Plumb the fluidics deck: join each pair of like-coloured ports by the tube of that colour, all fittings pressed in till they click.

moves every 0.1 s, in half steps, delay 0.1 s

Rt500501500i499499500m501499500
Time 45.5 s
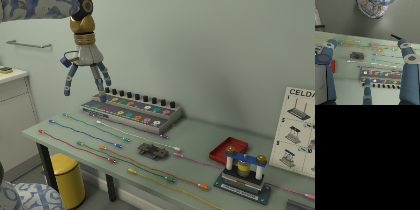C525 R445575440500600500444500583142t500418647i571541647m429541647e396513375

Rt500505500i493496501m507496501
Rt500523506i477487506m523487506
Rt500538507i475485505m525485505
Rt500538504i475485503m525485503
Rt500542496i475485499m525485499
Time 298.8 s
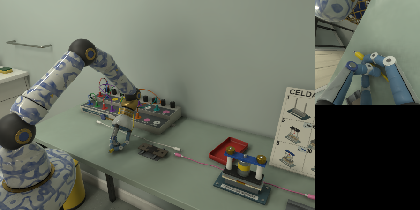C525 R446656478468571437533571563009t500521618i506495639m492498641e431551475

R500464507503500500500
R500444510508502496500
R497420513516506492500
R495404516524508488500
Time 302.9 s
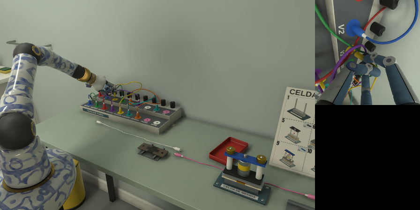C525 R434635590562563547550422538009t500521618i506495639m492498641e372557492

R503508500
hold
hold
R500494500
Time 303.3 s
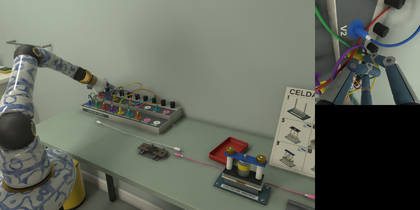C525 R434636590562563547550422538008t500521617i506495639m493498640e372557493

R500486500
R501472498
R501462498
R501468498500502500500
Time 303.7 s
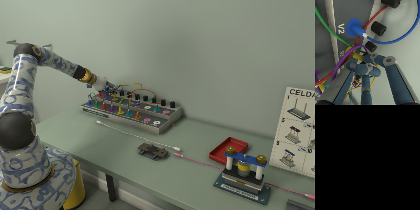C525 R434632590562563547550422538008t500521617i506495639m493498640e373554491

R500478500
R500488500
hold
hold
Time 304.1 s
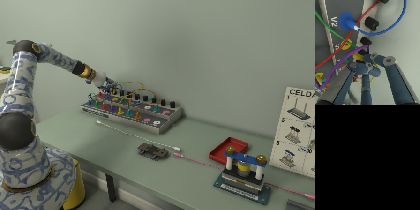C525 R434628590562563546551422537008t500521618i506495639m493498640e374553490

hold
R500510503501500496500
R501520506503500492500
R500530507507500490500
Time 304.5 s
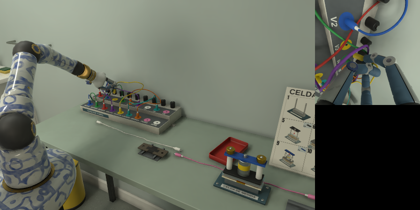C525 R435630590564561547549421537008t500521617i506495639m493498640e372555491

R501534506507500490500
R503528502506500492500
R506522502
R504514501
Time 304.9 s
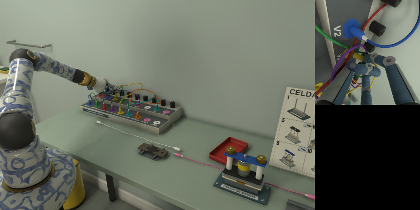C525 R435636591567555549544417533008t500521618i506495639m493498640e366562494

R503510500
hold
hold
hold
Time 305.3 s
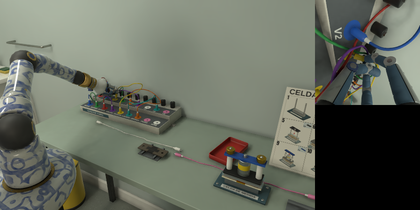C525 R436637591567555549544417533007t500521617i506497640m494500640e366563494

R500498497
R500492497
R496492499
R492496501
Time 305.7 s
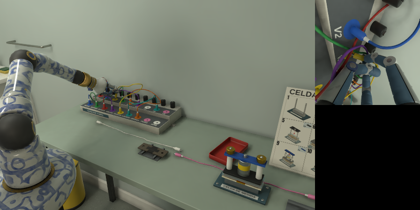C525 R435636591567555549544417533008t500522617i506496639m494499640e366562494

R492504501
R497508500
R500508500
R500506500
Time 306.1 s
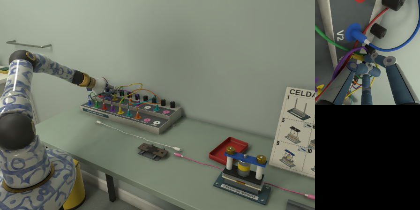C525 R434637591567555549544417533008t500521618i507496639m494499640e366563494

R500506500
R500502500
hold
hold
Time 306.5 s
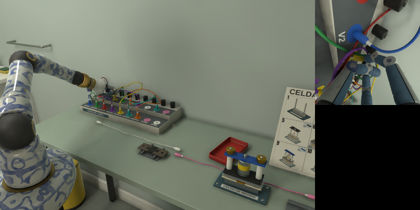C525 R434638591567555549544417533008t500522617i506496639m494499640e365563494

R500492500
R500484500
R501472498
R501464498
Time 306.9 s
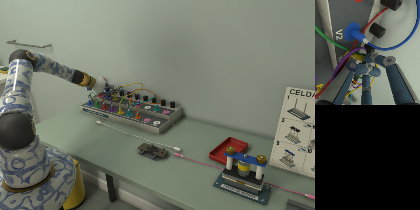C525 R434634591567555549544417533008t500521618i507495639m494499640e366561493

R501466498
R500478500
R502488501
hold
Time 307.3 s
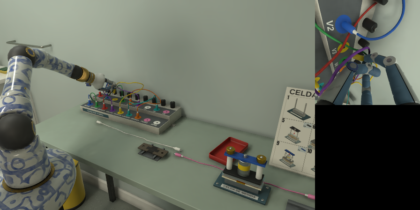C525 R434629591567555549544417533008t500521617i507495639m494499640e367558492

hold
hold
R500508500501500498500
R500518500
R502528501502500497500
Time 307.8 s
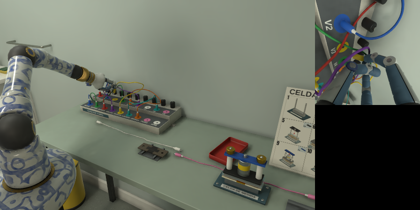C525 R434631591567555549544416533008t500521617i507495639m494499640e366559492

R503534500502498497500
R503530500
R506522499501500498500
R504514501
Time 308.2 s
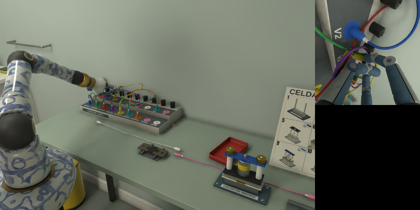C525 R435637591568553550542415532008t500521617i507495639m494499640e363565494

R502510501
R501506498
hold
hold
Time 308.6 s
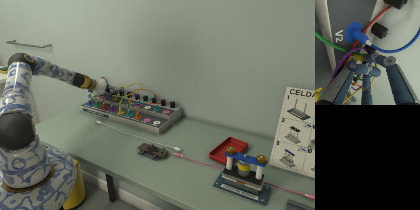C525 R436638592568553551542415532007t500522617i507497640m494500640e363565494

R498496499
R498488499
R501474498
R501464498
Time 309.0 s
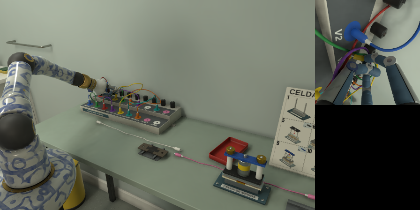C525 R436636592568553551542415532008t500521618i507495640m494499639e364563494

R501466498
R500476500e513478493
R502488501e511488496
hold
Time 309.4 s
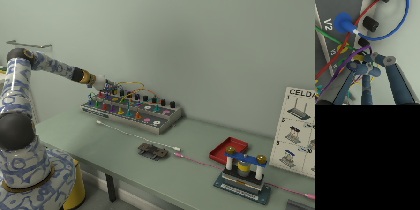C525 R436630591568553551542415532008t500521617i507495640m494499639e366559492

hold
R500498500
hold
hold
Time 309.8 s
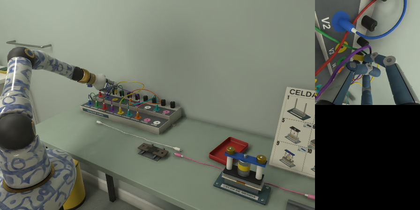C525 R436630591568553551542415532008t500521617i507495640m494499639e366559492

hold
hold
R497508500
R496516502
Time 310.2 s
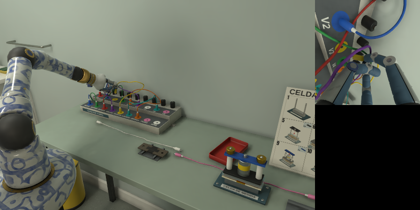C525 R436630592568553551542415532008t500521617i507495640m495499639e366560492

R498526503
R499532504500498503500
R502528501
R503520500
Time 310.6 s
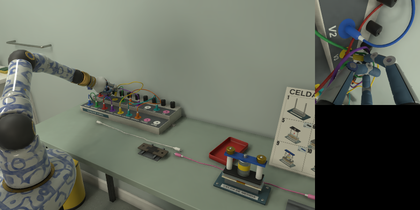C525 R435636592567553551543415532008t500521617i507495640m495499639e365563494

R503512500
R503508500
hold
hold
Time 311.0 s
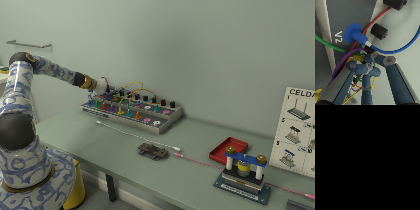C525 R436638592567554551543416532008t500521618i507495640m495499639e365565494

hold
hold
R500498500
R500494500
R505494504
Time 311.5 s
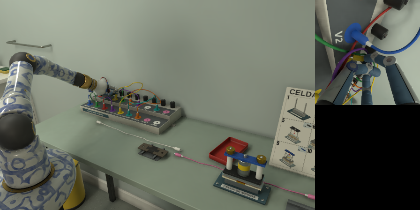C525 R436638592567554551543416532008t500522617i507495640m495499639e365564494

R508498506
R506502505
R502504501
R500506500
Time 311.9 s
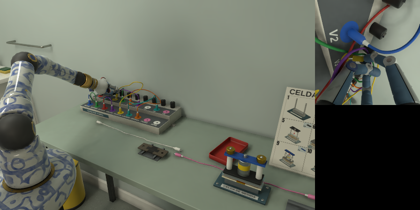C525 R437638593567554551543416532008t500521618i507495640m495499639e366565495

R500508500
hold
hold
hold
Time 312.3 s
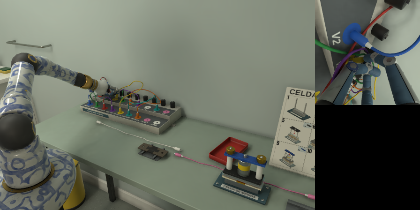C525 R437639593567554551543416532007t500521617i507495640m496500639e366566495

R500498500
R502496501
R503496510
R504498521
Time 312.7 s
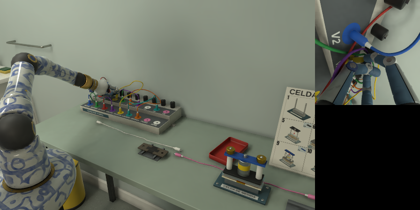C525 R437639593567554551543416532007t500522617i507494640m495500639e367566495

R505500526
R506498522
R503486510
R500476497
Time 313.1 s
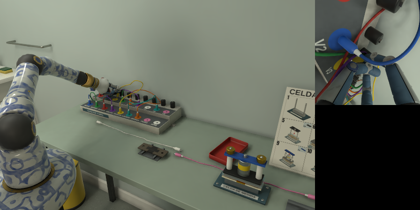C525 R438638598567554551543416532008t500521618i507494639m495499638e371567497

R499482494
R500492497
hold
hold
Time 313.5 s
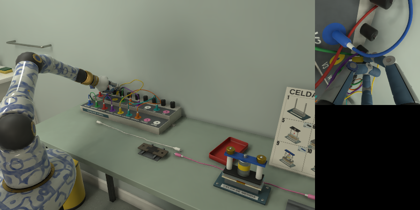C525 R437635597567554551543416532008t500521617i507494639m495499638e370565496

R501486498499502502500
R500470497495502506500
R496456492485504519500
R491446483477506530500
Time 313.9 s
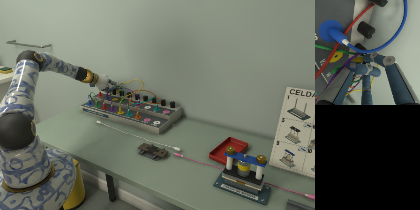C525 R437631597566557549546418534008t500521618i507494639m495499638e376560495

R481446473471508541500
R469456461468510548500
R458470450467510550500
R448482440468510551500
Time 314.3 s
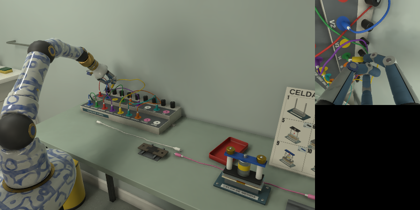C525 R431621590547583531570444544008t500521617i507494639m495499638e391553492

R440490431471512548500
R436496426473514545500
R432500420478516541500
R429502418481516538500
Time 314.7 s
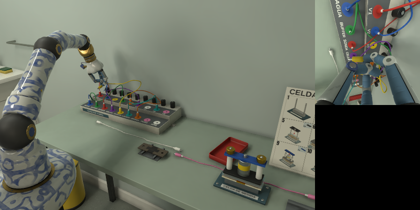C525 R417620575518598510587479545008t500521617i507494639m495499638e395547487

R429500415482516534500
R429502418483516532500
R431510419485514536500
R436518423484514541500
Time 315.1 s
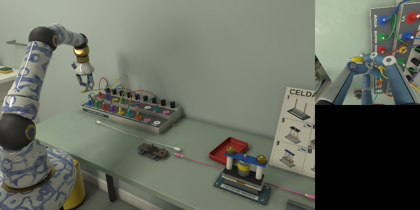C525 R401620557494600499593506535008t500521618i507494639m495499638e397537478

R446536433482514547500
R457554444483514552500
R475568463482514557500
R490574480485512556500
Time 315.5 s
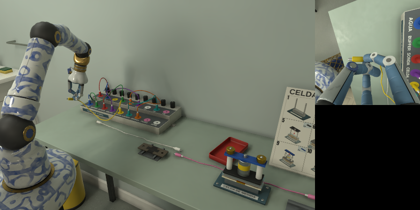C525 R389629543460591490588541523008t500521617i507494639m495499638e406539478

R499576492488508549500
R504572495491506538500
R506560499495504524500
R504550501497502510500
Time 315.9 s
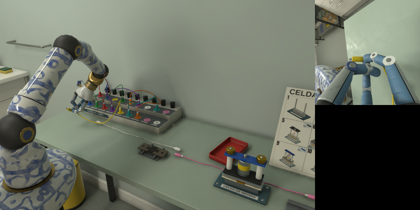C525 R388643542433573486571568514008t500521618i507494639m495499638e418554485

R503540500
R506534499
R507530500
R509526502
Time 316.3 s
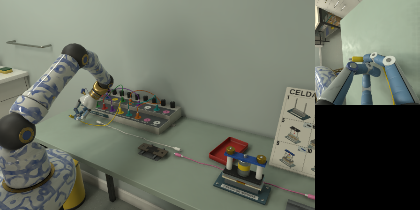C525 R389651542431571486570570514008t500521617i507494639m495499638e420559487

R507520500
R504514501
hold
hold
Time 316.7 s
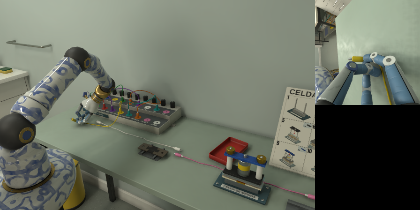C525 R390655542431571486570570514008t500521617i507494639m495499638e421561488

hold
Rt500500502i514508504m485509505
Rt500500499i513507502
Ri513506501m484508504
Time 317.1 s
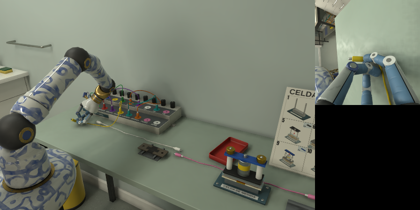C525 R390655542431571486570570514012t500521619i510497640m491503640e421561488

Ri510509504m489507504
Ri502508505m498503503
Rt500500501i498507505m503501503
Ri496503502m507500503
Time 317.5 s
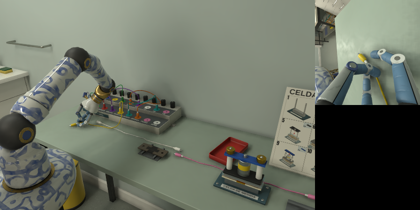C525 R390655542431571486570570514028t500521617i521507645m479509645e421561488

Rt500500501i496501500m510501502
Rt500500502i495501500m509502502
Ri495502500m506504501
Rm500506500
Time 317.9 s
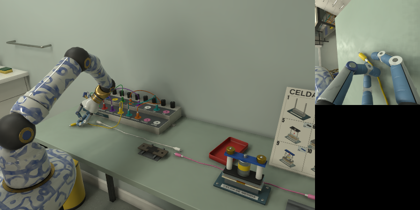C525 R390655542431571486570570514019t500522619i516508646m489507647e421561488

Ri499501501m493508499
Ri502501501m491508498
R501500498i506501501m489505498
R508494499i509501501m486504499
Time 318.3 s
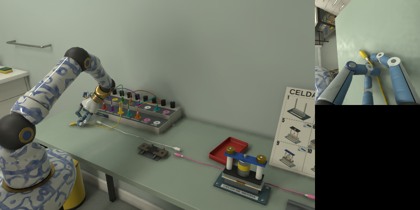C525 R390655542431571486570570514021t500522619i514508646m485511644e421561488

R519486502502500501500i511501501m487502502
R532472507i503500500m497498503
R541462509i497500499m506497502
R529472505i494500499m510497501
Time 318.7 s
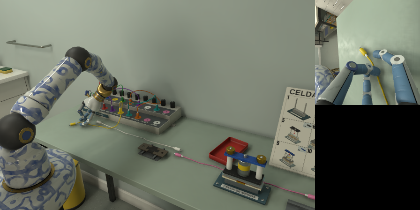C525 R395651543431571486570570514034t500522619i523509647m474512646e423560486

R512488501i495500500
hold
Rm502499500
R500498500
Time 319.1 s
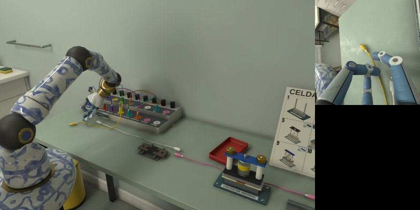C525 R398648543431571486569571514025t500521619i517509647m483510647e423560486

R504496501
R506492502
R507492500
R506494502
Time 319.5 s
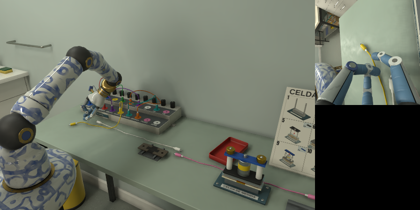C525 R399647544431571486569571514024t500522619i517509647m483510647e423560486

R504496501
hold
hold
hold
R491502498
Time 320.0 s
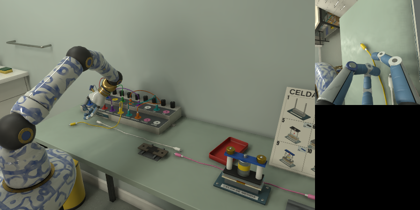C525 R400647544431571486569571514024t500522619i517509647m483510647e424560486

R482508494
R469514488
R461518488
R461524488499502502500
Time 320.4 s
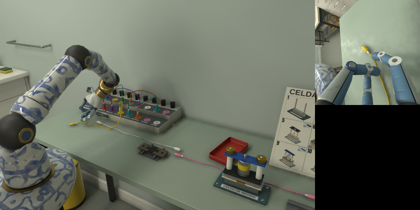C525 R394649542431571486569571514024t500522619i517509647m483510647e422558486

R467528490
R480528493
R490524497
R497516500
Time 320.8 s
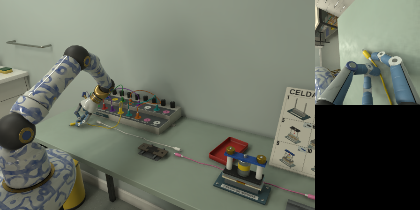C525 R388655540430570486569571513023t500522619i517508646m483508646e421560487

R500508500i500502500
Ri501505501m500505501
Ri501509502m500508502
Ri502512503m499511503
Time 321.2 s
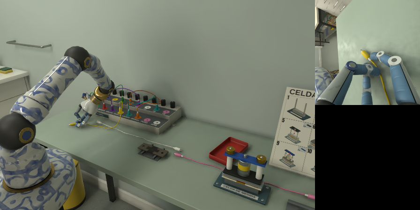C525 R389656541430570487569571513022t500521619i516507646m484507646e421560487

R500506500i502514503m499514503
Ri502516504m498516503
hold
hold
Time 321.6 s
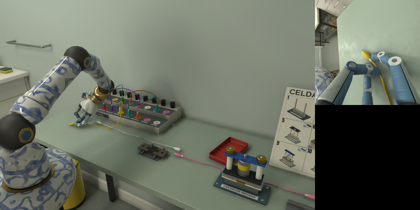C525 R388655541430570487569571513023t500522619i516509647m484509647e421560487

Ri501501500m500501500
Ri492495500m508496500
Ri481490490m519490490
Ri483493491m517493492
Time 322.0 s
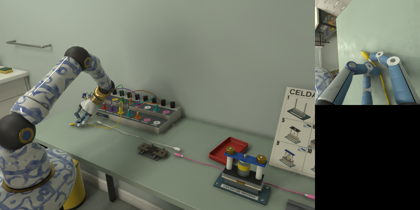C525 R389656541430570487569571513011t500521619i509503645m491504645e421560487

Ri490497494m509496495
Ri490498496m509497496
Ri489498495m510496495
Rt500500498i488497494m511495495
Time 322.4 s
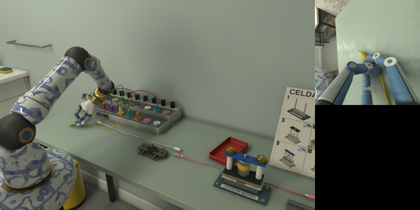C525 R388656541430570487569571513009t500521620i508501644m491501644e421561487

hold
hold
hold
Ri489498493m511499494
